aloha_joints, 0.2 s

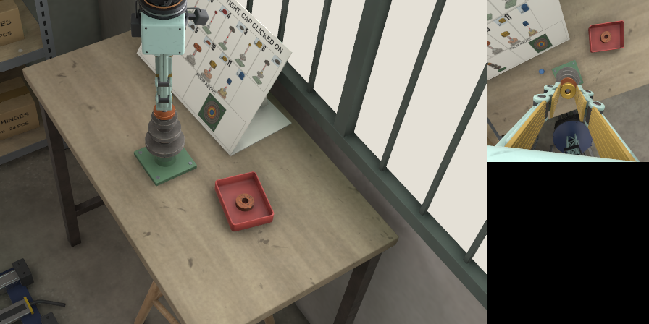R joints 18 40 89 0 51 -169, 833 -259 233, 0 0 -100, -49 -87 0, 35. Torso joints 161. Camera 309 -1225 1379, 39 49 -78, 84 -54 7
[0.313, 0.701, 1.561, 0.001, 0.883, -2.946, 0.20, 0.161]

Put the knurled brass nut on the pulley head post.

[0.313, 0.711, 1.570, 0.001, 0.862, -2.946, 0.14, 0.161]
